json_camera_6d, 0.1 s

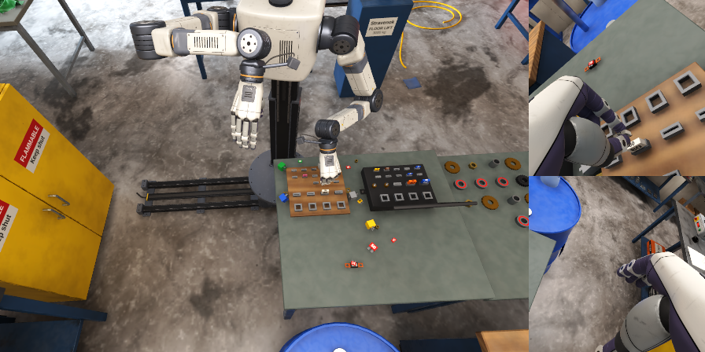R -25 -133 819, 4 50 86, -22 85 -48, 96, tips 15 -12 123, 21 106 124, 4 106 125, -13 107 122, -28 104 102. L 237 22 1167, 6 55 84, -8 -83 55, 0, tips 15 -39 124, 16 -54 125, 7 -45 63, -10 -42 56, -22 -42 51. Base. Camera 2019, -4 -50 -86
{"right": {"position": [-0.025, -0.133, 0.819], "rotation": [0.976, 0.167, -0.143, -0.216, 0.848, -0.484], "gripper": 0.096, "thumb": [0.015, -0.012, 0.123], "index": [0.021, 0.106, 0.124], "middle": [0.004, 0.106, 0.125], "ring": [-0.013, 0.107, 0.122], "little": [-0.028, 0.104, 0.102]}, "left": {"position": [0.237, 0.022, 1.167], "rotation": [-0.995, 0.099, 0.002, -0.082, -0.832, 0.549], "gripper": 0.000, "thumb": [0.015, -0.039, 0.124], "index": [0.016, -0.054, 0.125], "middle": [0.007, -0.045, 0.063], "ring": [-0.010, -0.042, 0.056], "little": [-0.022, -0.042, 0.051]}, "base": [0.000, 0.000, 0.000]}

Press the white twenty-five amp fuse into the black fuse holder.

{"right": {"position": [-0.025, -0.132, 0.819], "rotation": [0.975, 0.168, -0.143, -0.217, 0.848, -0.484], "gripper": 0.096, "thumb": [0.015, -0.012, 0.123], "index": [0.021, 0.106, 0.124], "middle": [0.004, 0.106, 0.125], "ring": [-0.013, 0.107, 0.122], "little": [-0.028, 0.104, 0.102]}, "left": {"position": [0.281, 0.016, 1.167], "rotation": [-0.995, 0.100, 0.003, -0.082, -0.832, 0.549], "gripper": 0.000, "thumb": [0.016, -0.051, 0.120], "index": [0.018, -0.042, 0.120], "middle": [0.007, -0.045, 0.063], "ring": [-0.011, -0.042, 0.056], "little": [-0.022, -0.042, 0.051]}, "base": [0.000, 0.000, 0.000]}
